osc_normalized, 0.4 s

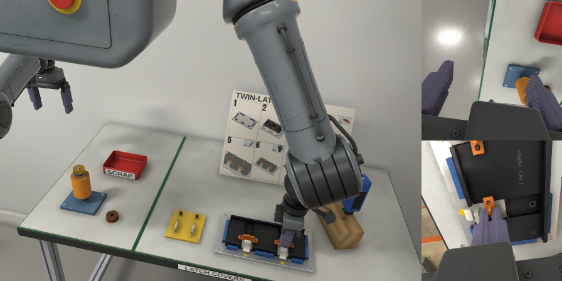R 191 -447 853, 0 0 -100, 100 0 0, 3. L 360 308 1049, 0 -6 -100, -1 -100 6, 94. Base. Camera -504 -308 1614, 82 11 -56, 19 -98 8

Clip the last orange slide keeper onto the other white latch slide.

[-0.003, 0.002, -0.035, 0.000, 0.000, 0.000, 1.00, 0.000, 0.000, 0.000, 0.000, 0.000, 0.000, -1.00, 0.000, 0.000, 0.000]
